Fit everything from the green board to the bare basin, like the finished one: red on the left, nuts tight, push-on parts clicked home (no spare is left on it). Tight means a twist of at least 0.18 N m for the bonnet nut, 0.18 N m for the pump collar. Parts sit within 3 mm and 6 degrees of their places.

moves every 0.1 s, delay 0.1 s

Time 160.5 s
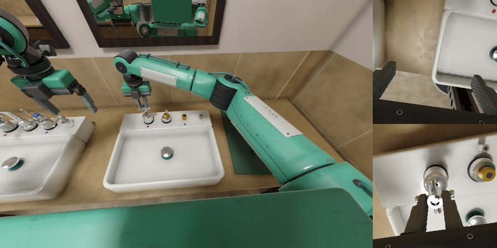C550 R446603367500600500600500510021e534561338 L411569325500600499600500507110e344544266

hold
hold
hold
R503499499
hold
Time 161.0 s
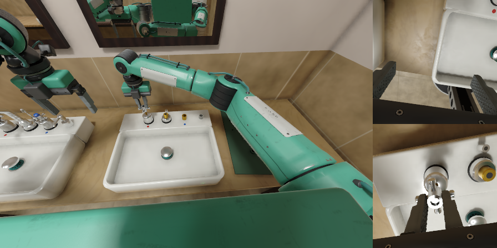C550 R446604367500600500600500510021e535561338 L411569325500600499600500507110e344544266

hold
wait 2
R502500499500499500500
R502502499500498500500
R502504499500498500500
R501505499
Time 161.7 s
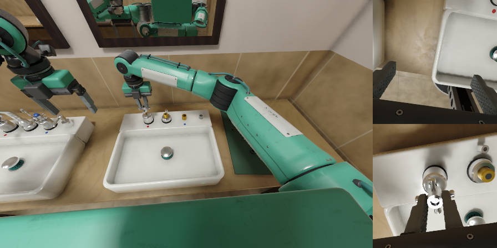C550 R446604367500600500599500511021e535561338 L411569325500600499600500507110e344544266

R501505499
R502505499
R502504499
R501505499
R501505499
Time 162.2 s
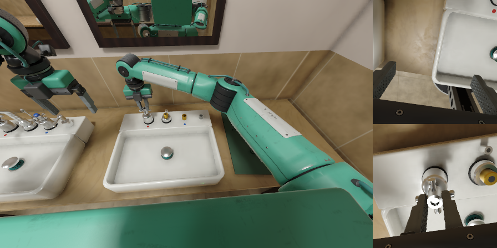C550 R446608367500600500599500512021e535563338 L411569325500600499600500507110e344544266

R502505499
R502504499
R502505499
hold
hold
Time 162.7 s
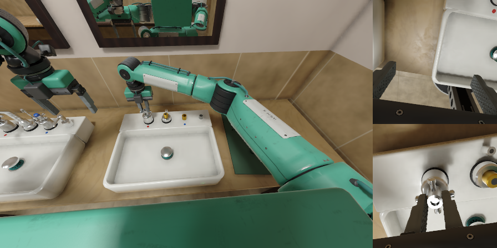C550 R446610367500600500599500512021e535565338 L411569325500600499600500507110e344544266

hold
R501504499
R501507499
R502510499
R502512499
R502513499
R502514499
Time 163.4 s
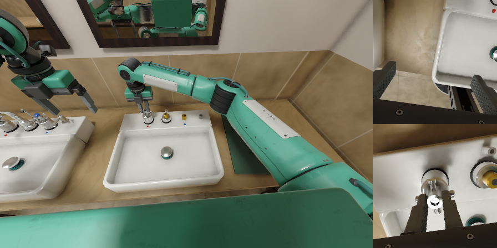C550 R446610367500600501599500512021e535565339 L411569325500600499600500507110e344544267

hold
R502515499
hold
hold
R501502499
R502504499
